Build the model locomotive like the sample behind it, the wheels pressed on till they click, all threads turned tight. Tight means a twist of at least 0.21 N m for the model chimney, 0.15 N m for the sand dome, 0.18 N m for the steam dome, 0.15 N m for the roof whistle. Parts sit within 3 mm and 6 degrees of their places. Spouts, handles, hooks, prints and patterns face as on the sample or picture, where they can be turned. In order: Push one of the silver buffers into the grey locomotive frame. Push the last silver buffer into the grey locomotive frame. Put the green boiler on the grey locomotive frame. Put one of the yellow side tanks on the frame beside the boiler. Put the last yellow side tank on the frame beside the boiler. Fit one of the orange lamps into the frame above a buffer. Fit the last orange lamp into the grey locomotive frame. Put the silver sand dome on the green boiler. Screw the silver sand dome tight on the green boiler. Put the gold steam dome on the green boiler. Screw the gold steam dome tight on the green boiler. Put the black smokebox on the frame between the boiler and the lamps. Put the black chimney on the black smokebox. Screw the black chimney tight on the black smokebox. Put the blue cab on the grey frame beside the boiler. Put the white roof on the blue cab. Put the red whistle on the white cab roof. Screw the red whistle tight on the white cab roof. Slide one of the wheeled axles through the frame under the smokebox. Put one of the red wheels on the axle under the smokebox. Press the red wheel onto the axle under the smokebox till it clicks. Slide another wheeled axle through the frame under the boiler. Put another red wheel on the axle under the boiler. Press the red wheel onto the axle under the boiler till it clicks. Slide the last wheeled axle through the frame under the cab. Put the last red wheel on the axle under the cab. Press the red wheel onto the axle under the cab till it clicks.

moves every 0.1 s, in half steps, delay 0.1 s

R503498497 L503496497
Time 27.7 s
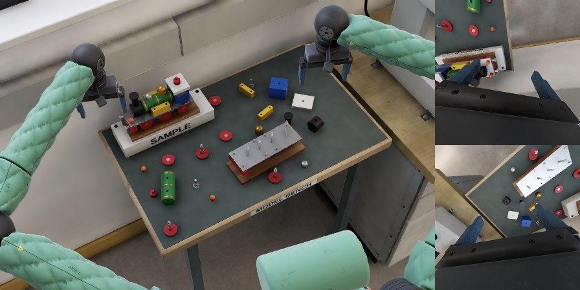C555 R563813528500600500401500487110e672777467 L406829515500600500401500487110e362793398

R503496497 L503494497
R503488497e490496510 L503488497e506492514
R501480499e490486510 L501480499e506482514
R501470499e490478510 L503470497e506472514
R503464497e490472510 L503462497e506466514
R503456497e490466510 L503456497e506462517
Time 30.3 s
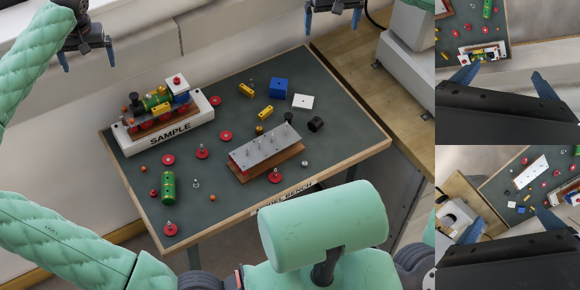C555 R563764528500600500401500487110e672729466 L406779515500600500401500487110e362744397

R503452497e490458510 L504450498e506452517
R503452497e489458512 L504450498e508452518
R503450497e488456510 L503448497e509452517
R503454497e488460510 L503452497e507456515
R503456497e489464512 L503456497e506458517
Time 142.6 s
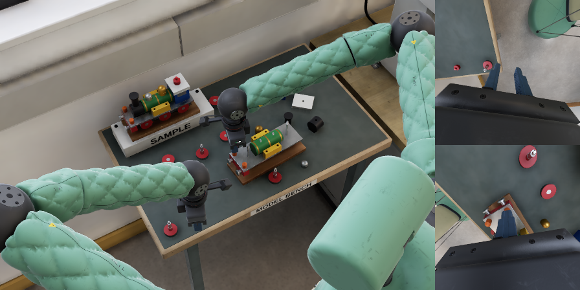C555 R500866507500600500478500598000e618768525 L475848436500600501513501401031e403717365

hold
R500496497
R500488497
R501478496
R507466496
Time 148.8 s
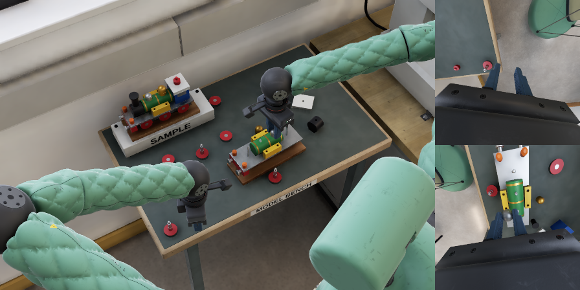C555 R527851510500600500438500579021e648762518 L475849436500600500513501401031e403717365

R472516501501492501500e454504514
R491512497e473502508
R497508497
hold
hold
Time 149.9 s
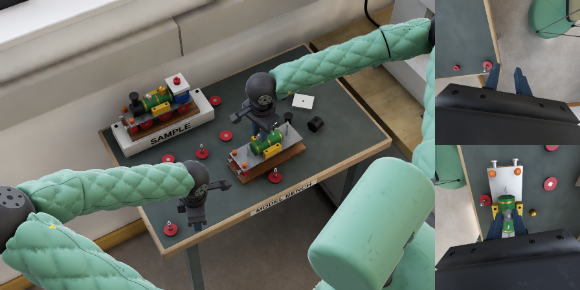C555 R519856511500600500433500574021e640763521 L475849436500600501513501401031e403717365

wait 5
R501498496
R501500496
R498502496
R498502496
R498502496
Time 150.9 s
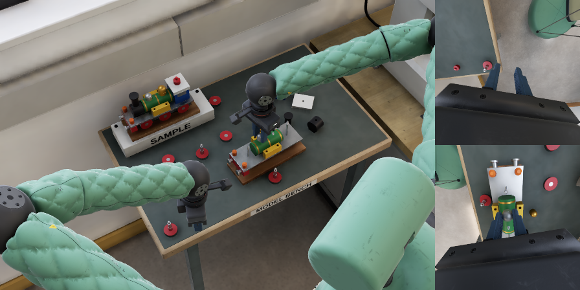C555 R519856511500600500433500574021e640763521 L475849436500600501513501401031e403717365

R501504496
R501508496
R500508497
R500508497
R500496497
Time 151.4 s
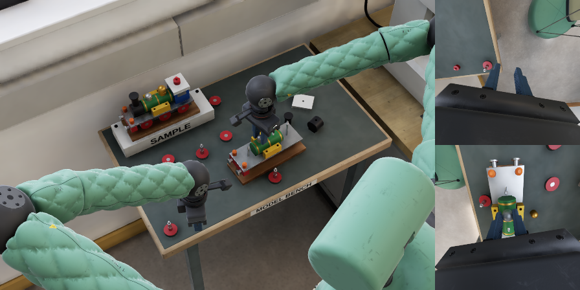C555 R519858511500600500433500574021e639764521 L475849436500600501513501401031e403717365

hold
hold
hold
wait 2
R498496496500544500490
R498496496500588500500
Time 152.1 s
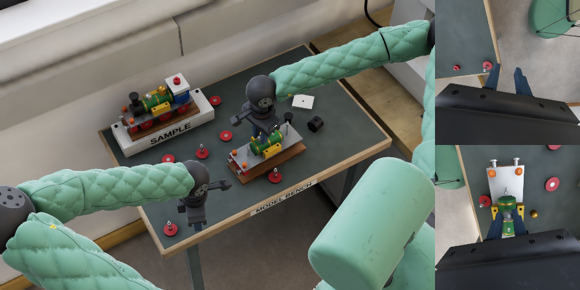C555 R519858511500600500433500574021e639764521 L475849436500600501513501401031e403717365

R498496496500608500500e489508503
R498496496500612500500
R498498496500610500500e490508504
R500498494500612500500
R500498494500610500500e490506504
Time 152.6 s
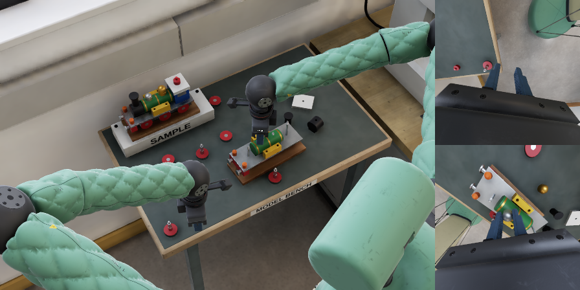C555 R519858511500600500516500599021e640766521 L475849436500600500513501401031e403717365

R500498494500612500500
R500498494500614500500e489510503
R498498493500614500500
R498498493500612500500e487506505
R498498493500610500500
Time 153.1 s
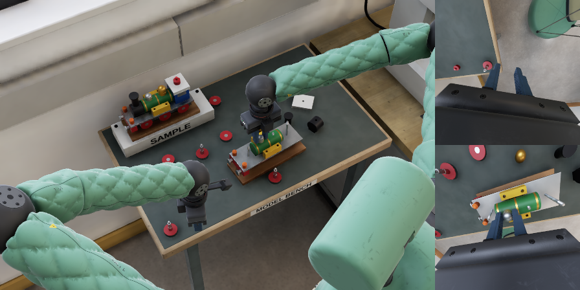C555 R519858512500600500592500539021e640767521 L475849436500600500513501401031e403717365

R498498493500612500500
R498498493499610501500e493512502
R498498493499612501500
R497498494500602500510e487504505
R496498493500550500508
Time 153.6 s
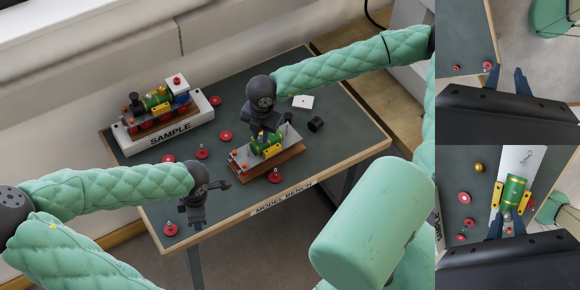C555 R520858511500600500583500444021e641769521 L475848436500600501513501401031e403717365

R496496493499492501500
R498496496499440501500
R501498499500408500500
R501498499500392500500e485494505
R500496497500390500500
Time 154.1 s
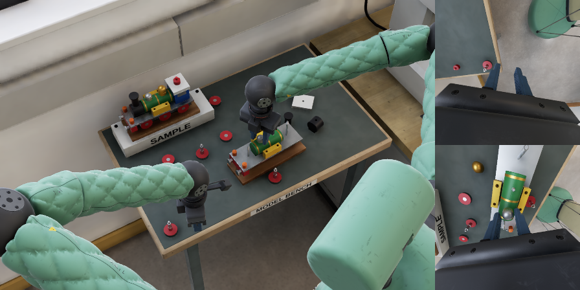C555 R519858511500600500590500456029e640769521 L475849436500600501513501401031e403718364

R500496497500390500500
R501498496500388500500e489502503
R500496497500388500500
R500496497500388500500e489494506
R500498497499388501500
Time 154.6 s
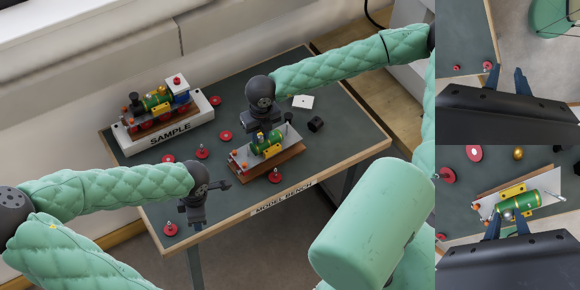C555 R519858511501600500586500551029e640767521 L475849436500600501513501401031e403717365

R500496497499388501500e490496504
R500496497501388501500
R500496497501388501500e485494505 Le500508506
R500498497500388500500
R500496497500390500500
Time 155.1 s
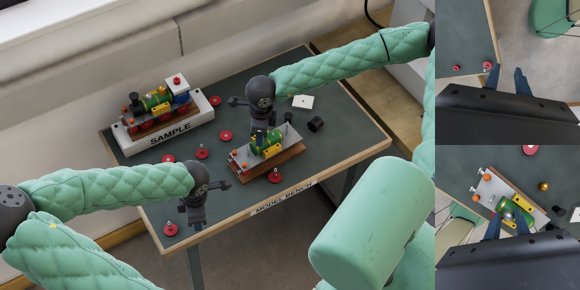C555 R519859511500600500503500600029e640766521 L475849436500600500513501401031e403717365

R500496497500390500500e486498503
R501496496500390500500
R500496497500388500500e485492505
R500496497500388500500 Le497508509
R500498497500390500500e485496505
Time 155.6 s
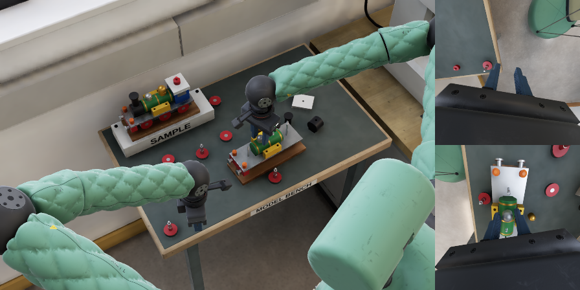C555 R519858511500600500418500558029e639764521 L475849436500600500513500401031e403717365

R500500494500390500500
R497492497500390500500
R500498497500390500500e486496503 Le500510506
R500496497500388500500
R500496497500388500500
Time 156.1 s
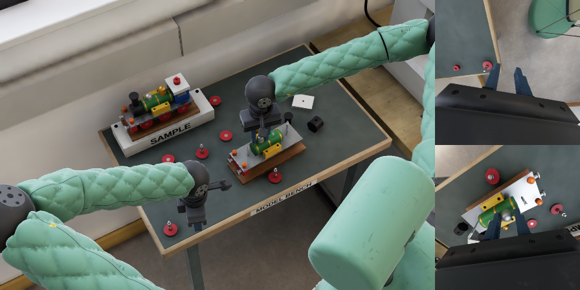C555 R519859511500600500407500464029e639763521 L475849436500600500513501401031e403717365

R500496497500390500500e486498503
R500496497500396500500
R500496497500432500500
R501496496500474500500
hold
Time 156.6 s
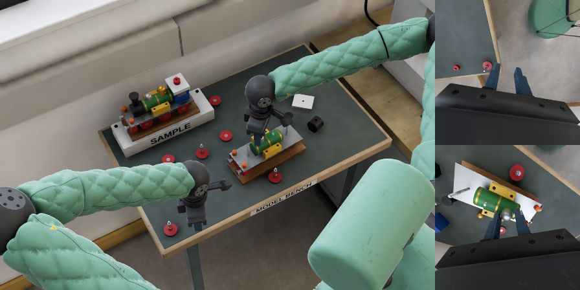C555 R519858511500600500469500405029e638762521 L475849436500600501513501401031e403717365

hold
R500496497500516500482
R500496497500536500500e483502503
R500498497500568500500
R500498494500594500500e489504503
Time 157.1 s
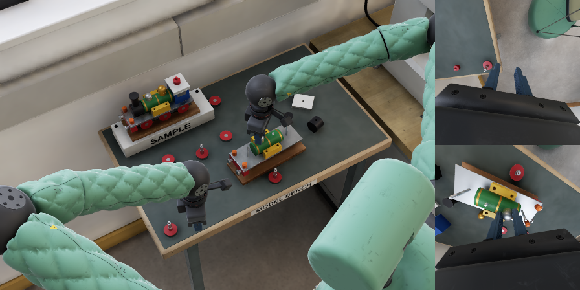C555 R519858511500600500460500408021e639762521 L475849436500600500513500401031e403717365

R498498493500608500500
R498498493500612500500
R498498493500612500500e487508505
R498498493500612500500 Le496510510
R498498493500614500500e486508503
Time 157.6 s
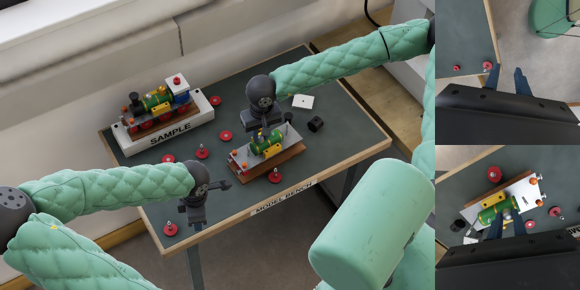C555 R519858512500600500403500475021e639763521 L475849436500600500513500401031e403717365

R497498492500610500500
R496498493500612500500e487506505
R496498493499612501500e486508503
R496498493499612501500e489508503
R496498493499612501500e492510503
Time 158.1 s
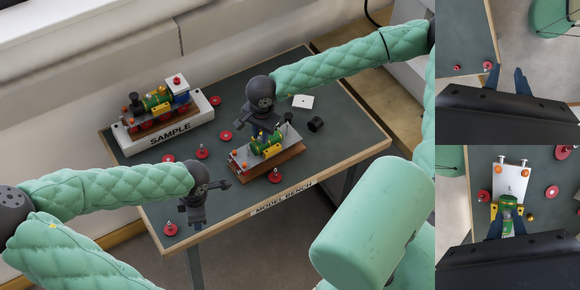C555 R520858511501600500427500568021e639764521 L475848436500600501513501401031e403717365

R496498493499614501500
R494498494499614501500
R494498494500614503500e492514500
R494498494501612501500e492510503
R494498494501612501500e492508503
